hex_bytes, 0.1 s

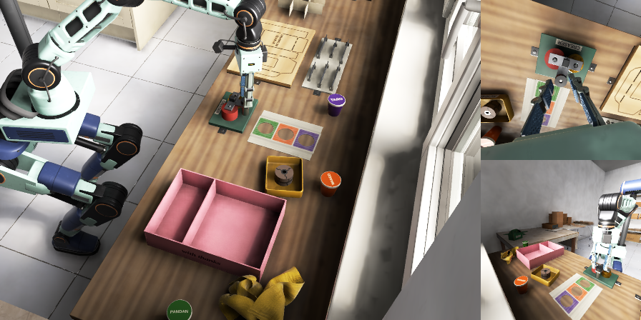R 35 926 1035, 0 100 0, -18 0 98, 39. Base. Camera 1732, 1 76 65, 100 -2 0

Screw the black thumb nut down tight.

8067FB8418008056EFB6E800800800
